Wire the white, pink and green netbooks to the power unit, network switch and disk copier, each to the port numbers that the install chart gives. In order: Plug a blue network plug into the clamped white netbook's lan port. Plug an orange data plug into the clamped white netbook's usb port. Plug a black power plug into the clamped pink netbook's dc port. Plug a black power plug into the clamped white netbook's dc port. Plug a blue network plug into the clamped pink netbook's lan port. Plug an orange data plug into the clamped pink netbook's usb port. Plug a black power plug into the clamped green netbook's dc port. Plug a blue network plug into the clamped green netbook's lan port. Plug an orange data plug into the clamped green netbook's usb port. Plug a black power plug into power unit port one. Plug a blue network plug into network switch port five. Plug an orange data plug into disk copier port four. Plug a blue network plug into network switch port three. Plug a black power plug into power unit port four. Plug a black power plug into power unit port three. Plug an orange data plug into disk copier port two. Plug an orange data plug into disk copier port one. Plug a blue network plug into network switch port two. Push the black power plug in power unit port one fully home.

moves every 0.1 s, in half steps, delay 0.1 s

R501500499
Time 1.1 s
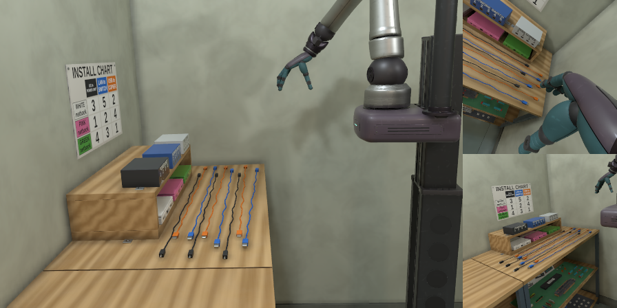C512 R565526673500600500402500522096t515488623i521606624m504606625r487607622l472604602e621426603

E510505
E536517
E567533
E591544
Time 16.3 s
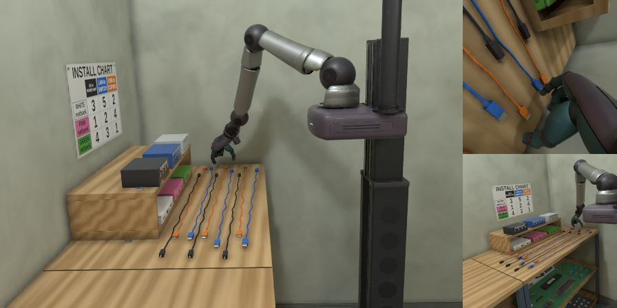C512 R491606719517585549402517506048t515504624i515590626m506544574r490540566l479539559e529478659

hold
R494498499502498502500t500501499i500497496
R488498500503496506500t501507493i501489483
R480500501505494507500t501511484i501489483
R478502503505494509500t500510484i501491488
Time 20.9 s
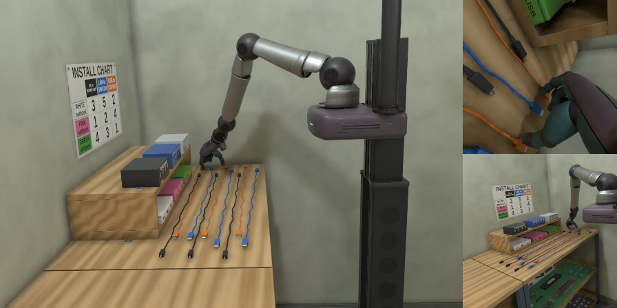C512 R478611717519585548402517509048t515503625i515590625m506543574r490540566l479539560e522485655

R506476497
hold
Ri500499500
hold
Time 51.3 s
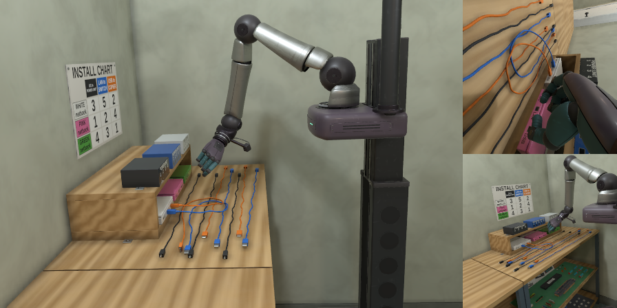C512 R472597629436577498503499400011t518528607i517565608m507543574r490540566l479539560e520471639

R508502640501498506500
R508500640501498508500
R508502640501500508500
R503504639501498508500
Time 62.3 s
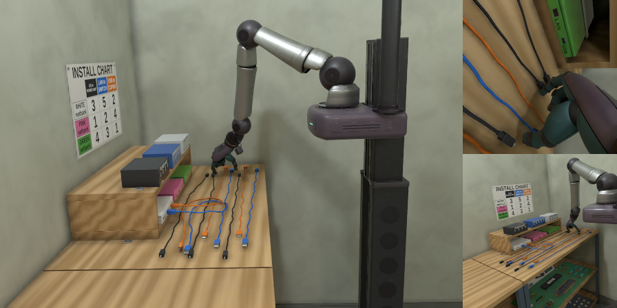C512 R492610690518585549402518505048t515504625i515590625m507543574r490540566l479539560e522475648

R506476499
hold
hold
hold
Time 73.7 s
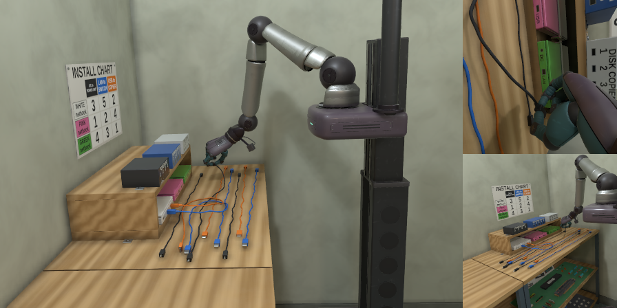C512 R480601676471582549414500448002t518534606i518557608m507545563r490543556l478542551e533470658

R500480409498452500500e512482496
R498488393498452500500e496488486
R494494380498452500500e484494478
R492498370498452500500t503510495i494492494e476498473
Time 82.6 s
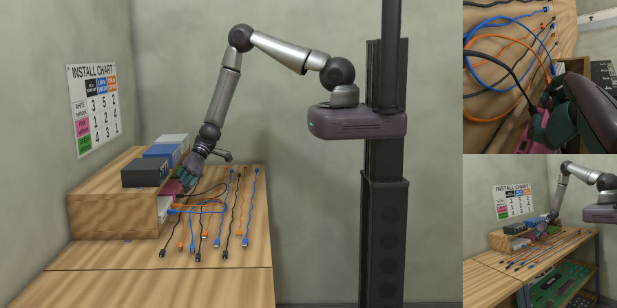C512 R458603602442581494509499400012t519528607i518566608m507544570r490541562l478539556e515477636

R582468584499500504500
R556480611499502506500r500500502
R532492627499502508500r500500502l501500501
R513500636499502508500l501500501
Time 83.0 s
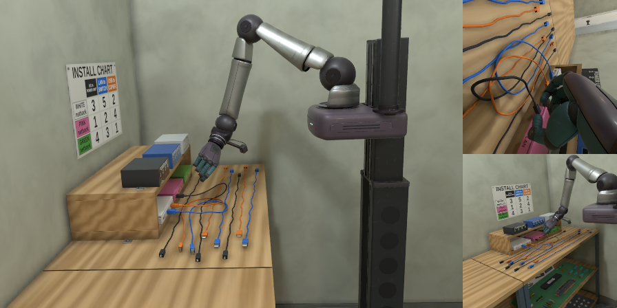C512 R472597614440580494508499400011t517528606i518566608m507543574r490541564l478539558e523470645

R508502640501502508500
R506502641501502508500r500499501
R506502641501502508500e524530553
R505502639499502508500e525536555
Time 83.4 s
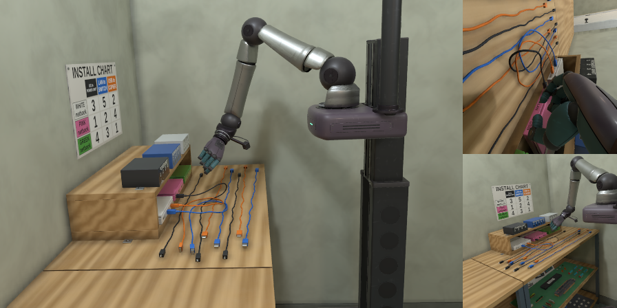C512 R473597637436577495507499400011t517528606i518566608m507543574r490541565l479539559e527473653

R505502639499502508500e525540555
R503504637499502508500e522546551
R499508636501502508500
R487520627
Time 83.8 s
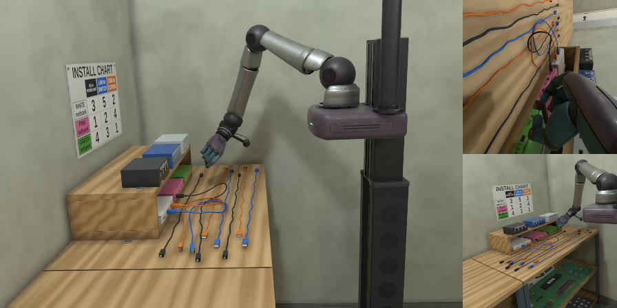C512 R473598661432574495506499400011t517528606i518566608m507543574r490540566l479539559e531479662

R473530615501502506500
R464538595
R461536573
R469530551
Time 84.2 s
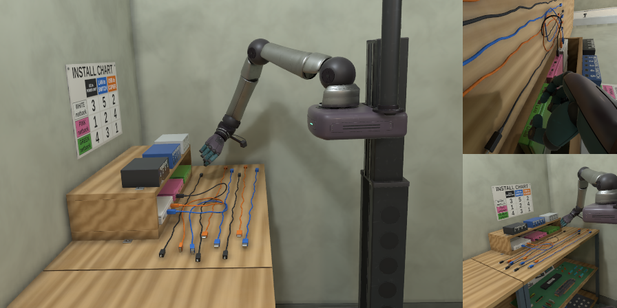C512 R469602681430572495506499400011t517528606i518566608m507543574r490540566l479539559e532493669

R477520532
R488510516
R495504507
R500500500500500502500
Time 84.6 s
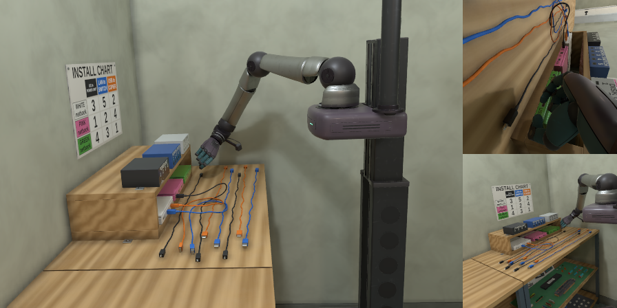C512 R464606689430571495506499400011t517528606i518566608m507543574r490540566l479539559e531503671

hold
R502498498
hold
hold
R492510499
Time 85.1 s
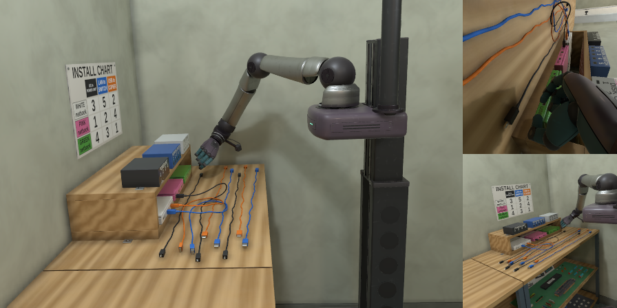C512 R464607689429571495506499400011t517528606i518566608m507543574r490540566l479539559e531503671

R484524500
R478538499
R478544499
R486542500
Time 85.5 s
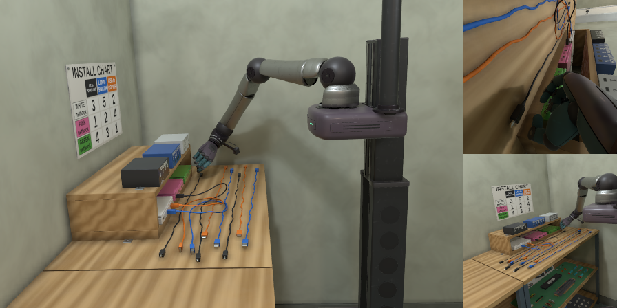C512 R461611689430571495506499400011t517528606i518566608m507543574r490540566l479539559e531508671

R498534498
R514522498
R526510496
R534502497
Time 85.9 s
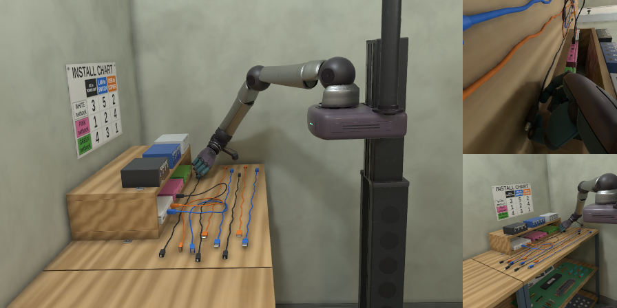C512 R461617689430571495506499400011t517528606i518566608m507543574r490540566l479539559e530515670

R536496496e514474512
R532488497
R524476496500502500500
R514466498500506500500
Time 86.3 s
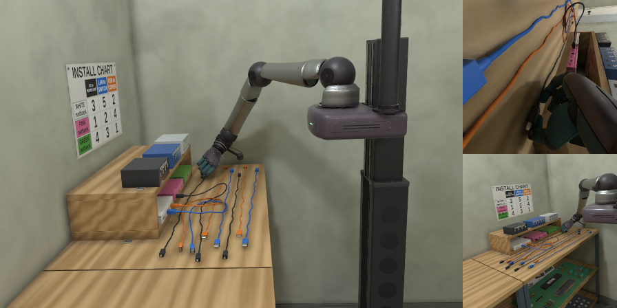C512 R466616689429571496505499400011t517528606i518566608m507543574r490540566l479539559e532512672

R508462499500514498500
R506468501498524498500
R508476501497532496500
R510484502497540496500
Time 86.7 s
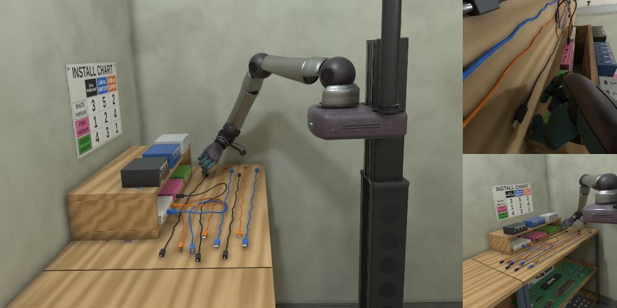C512 R468611689430571502496499400011t517528606i518566608m507543574r490540566l479539559e533504672

R511486504497544496500
R511488504496546499500
R511488504496548499500
R513488504495548497500
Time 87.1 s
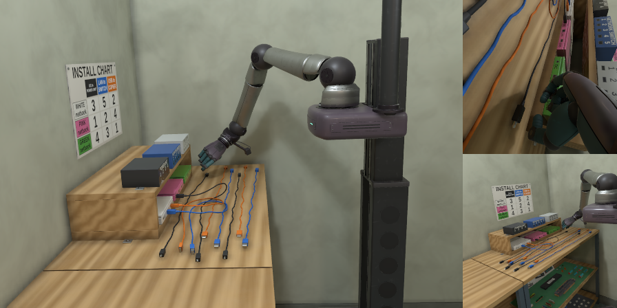C512 R469609691434573518471497404011t517528606i518566608m507543574r490540566l479539559e536495673

R511488504497548496500e525460506
R511488504497546496500e525464506
R511488504497546496500e525468506
R509488503495546497500
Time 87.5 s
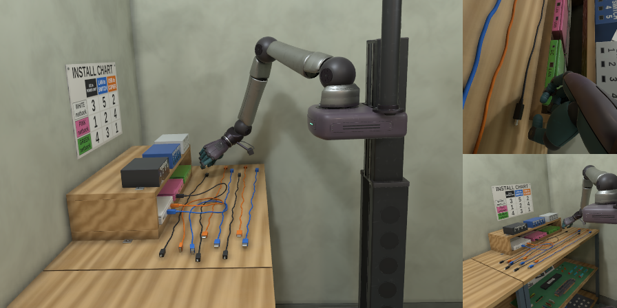C512 R471607693442574534446496416011t517528606i518566608m507543574r490540566l479539559e540489674

R506490501495546497500
R506492501495548497500
R506494501497548496500
R504496499497546496500
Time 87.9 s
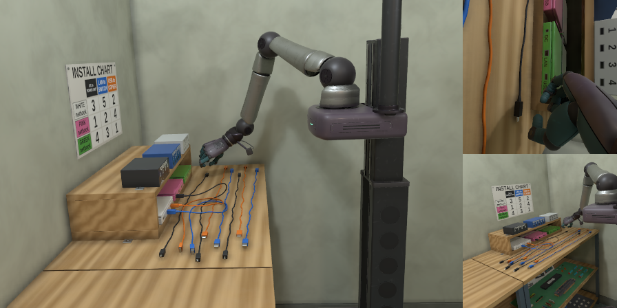C512 R472606694455577546425495434011t517528606i518566608m507543574r490540566l479539559e542484674

R502500498497546496500
R500500498497546496500
R500500498495548497500
R500500500497548496500
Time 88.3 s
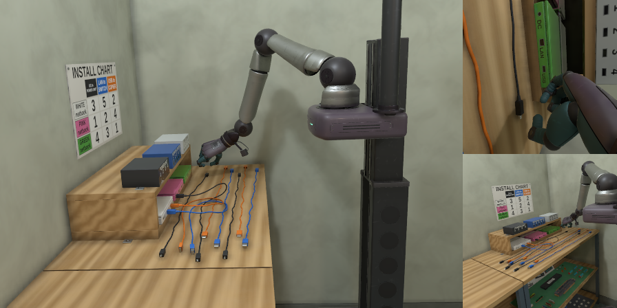C512 R473606694470579554410496456011t517528606i518566608m507543574r490540566l479539559e539482671

R500502498497548496500
R500500498497548496500
R500500498497548496500
R500500500497546496500e448496437
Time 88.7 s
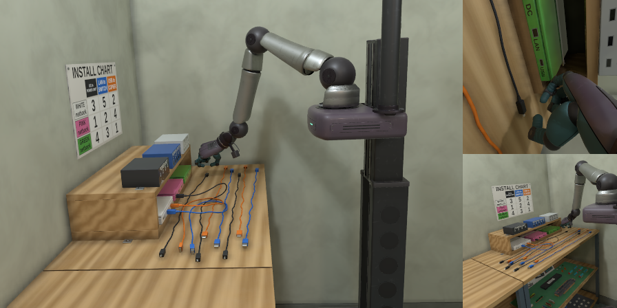C512 R473607694488580558402497483011t517528606i518566608m507543574r490540566l479539559e530480662

R498500500497544496500
R498500500498538498500
R498500500498532498500
R500500500500524498500
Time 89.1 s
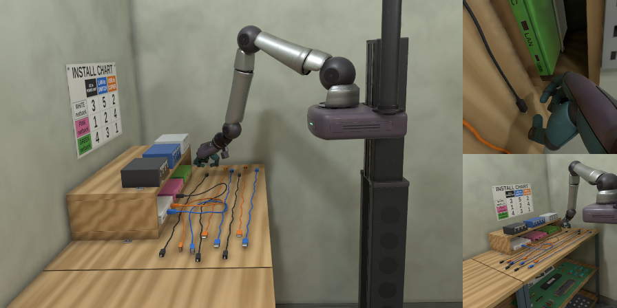C512 R474607694503582557400499507011t517528606i518566608m507543574r490540566l479539559e522479652

R500498500500518498500
hold
hold
hold
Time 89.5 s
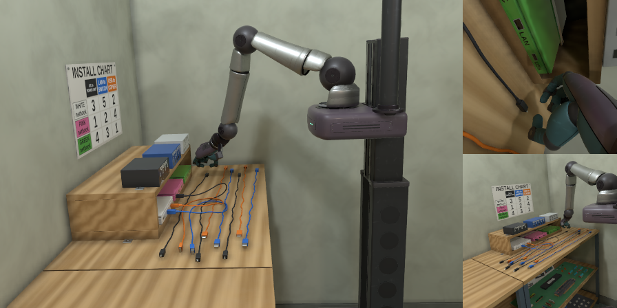C512 R474607694509582556401500517011t517528606i518566608m507543574r490540566l479539559e519480646

hold
R500510500
R498522500500502500500
R496536501
R494540501
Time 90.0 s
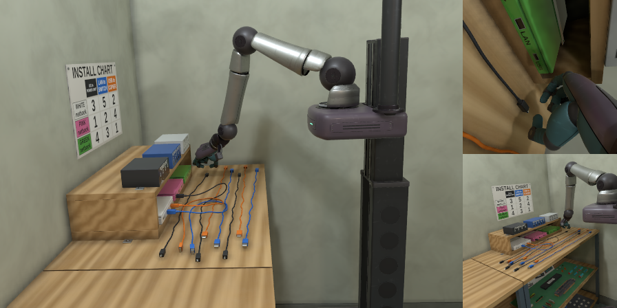C512 R474609695510582556402500517011t517528606i518566608m507543574r490540566l479539559e518481646

R498536500
R500528500
R502522500
R502518500
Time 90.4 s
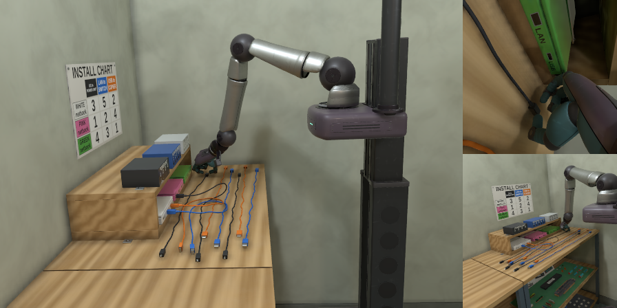C512 R473615695510582556402500518011t517528606i518566608m507543574r490540566l479539559e516487646

hold
hold
R502500498
hold
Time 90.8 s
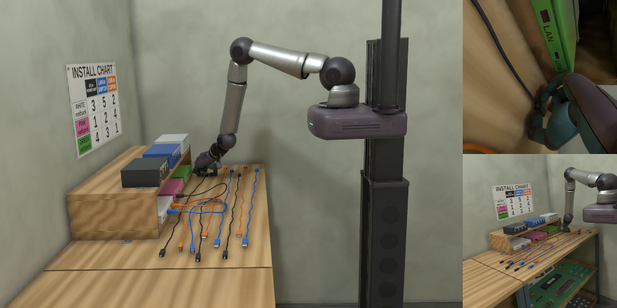C512 R473617695510582556402500518011t517528606i518566608m507543574r490540566l479539559e515489646

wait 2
Rt500505500i500495500
hold
R502500500i500495500
Ri500495500
Rt500501500i500495500
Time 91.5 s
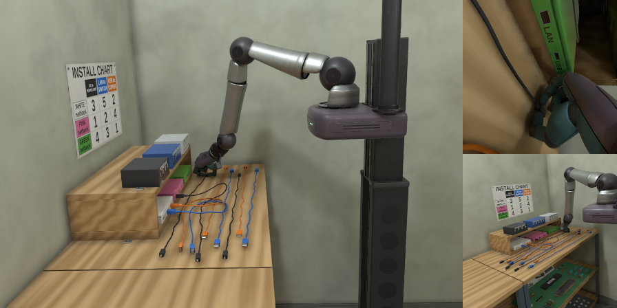C512 R472617695510582556402500518004t517533606i518562608m507543574r490540566l479539559e515489646

Rt500501500i500495500
Ri500499500
Rt501503498i501496498m500500499r500500499
Rt501508495i501492495m500500497r500500497l500500497
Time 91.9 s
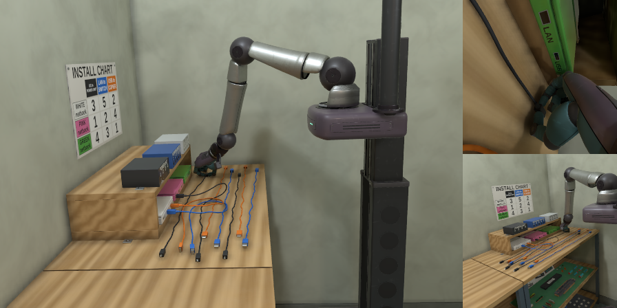C512 R472617695510582556402500518002t517533606i518558608m507543574r490540566l479539559e515489646

Rt501511494i502489494
Rt501510495m500500497r500500497l501500497
Rt501511495i502488494m500500497r500500497l501501498
R502498500m500500497l501501498
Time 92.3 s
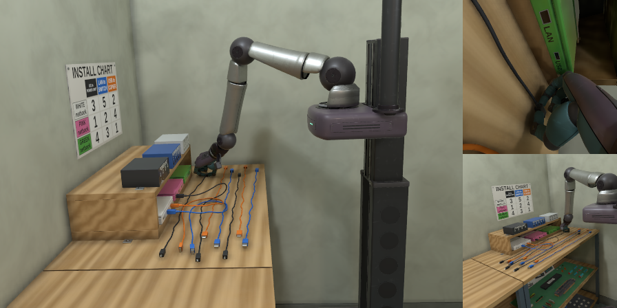C512 R472617695510582556402500518001t518535606i518558607m507543570r490540562l479539556e515489646

R502488500t501512494m500500497r500500497l500500498
R504474499m500500497l500500498e508478501
R503460493500496500500t501510495i502490494m500500497r500501497l500500498
R506454487500488500500t500506497i501493496m500500497l500501498
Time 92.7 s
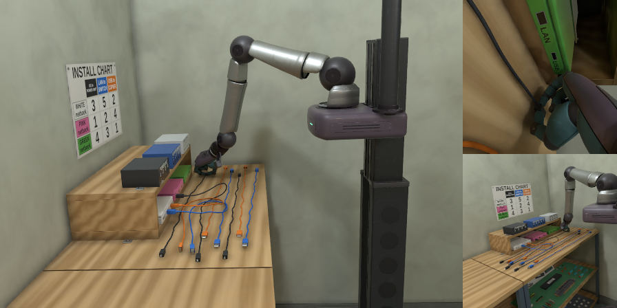C512 R473615695510582556402500518001t518534606i518557608m507543566r490540559l479540553e516488646

R510456474500478500500t500505498i501494497r500501498l500501498
R515464465500470500500m500501498r500501498
R519468455500462500500l500501499
R520470448498456500500m500501499r499501499
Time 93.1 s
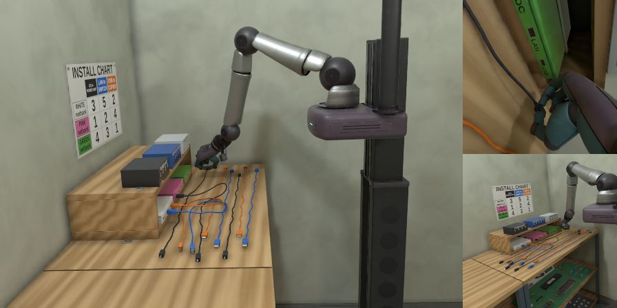C512 R474609690503582557400500505001t517534606i518557608m507544563r490541556l478541551e520480648

R522468446498452500500t501507497i502492496r499502499
R522468446498452500500t501508496i502491495
R522470444498452502500t501509495i502490494r500501500
R521470442498452502500t501511495i501489493
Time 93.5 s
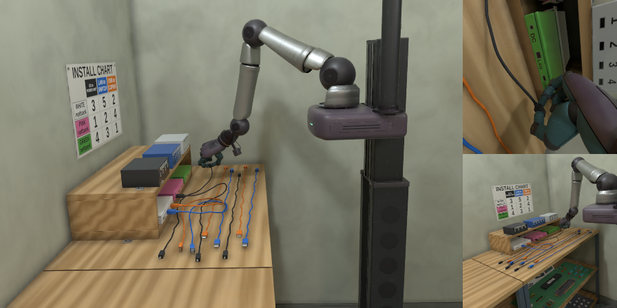C512 R477604681488582556402500478001t517534606i519557608m507545563r490543556l478542551e527474654

R520472436498452500500t502512494i502488492
R517472429500452500500e540474522
R513478411500452500500
R508482396498454500500
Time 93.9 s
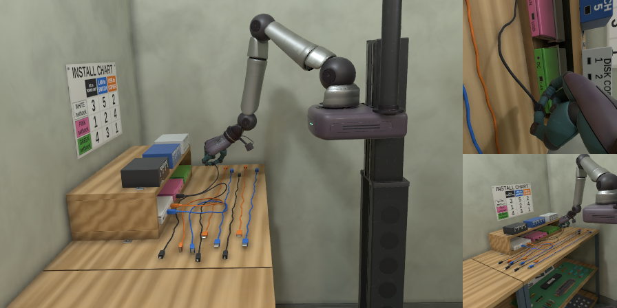C512 R479599670473582550412500452001t518534606i518557608m507545563r490543556l478542551e535469659

R502490380498460500500
R496494371498464500500
R493498365500468500500t501510495i502490494
R491500364500470500500t500506497i501493496m500501499e461502455
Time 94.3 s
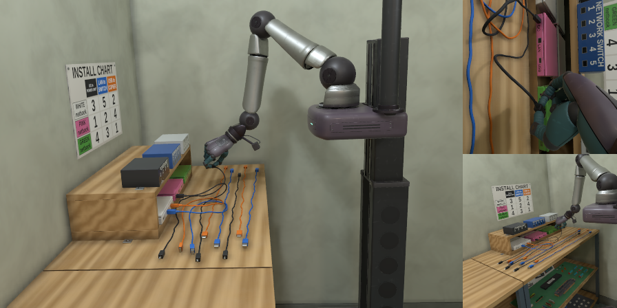C512 R479597650462582542426500433001t518534606i519557608m507545563r490543556l478542551e534467657

R491500364500470500500t500505498i501494497
R493500363498470498500
R493500365498470498500
R493500365498470500500
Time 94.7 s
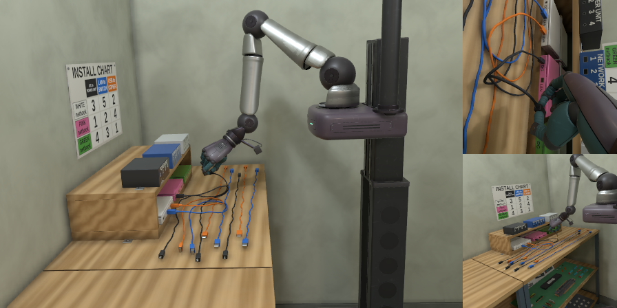C512 R477597627455583535438500421002t517534606i518557608m507546562r490543556l478542551e528467648

R491502366500470500500
R491502366500470500500
R491500366500470500500e466510438
R491500366498470500500
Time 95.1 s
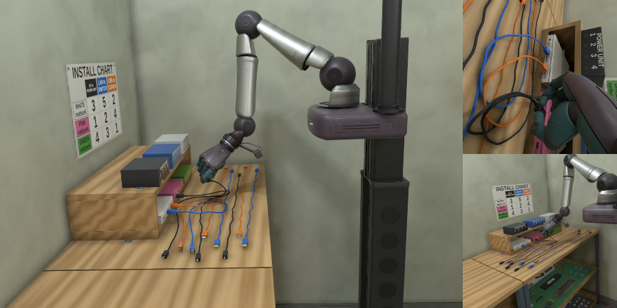C512 R475598604450583526453500412002t517534606i518557608m507546562r490543556l478542551e521468637

R492500368498470500500
R492500368498470500500
R492500368498470500500
R490500368500470500500
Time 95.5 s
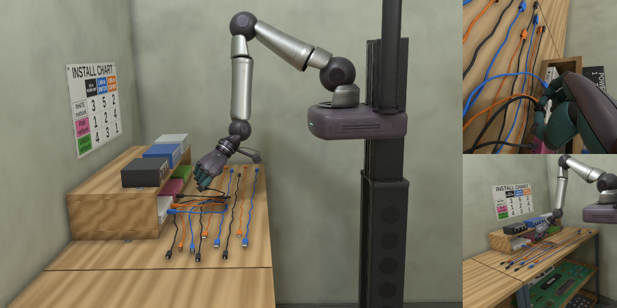C512 R473598581447583517469499405002t517534606i518557608m507546562r490543556l478542551e516470627

R485506377500472500500
R479512388500474500500
R470522412498478500500
R463528433498482500500t501505498i501494496m500500501e476550486
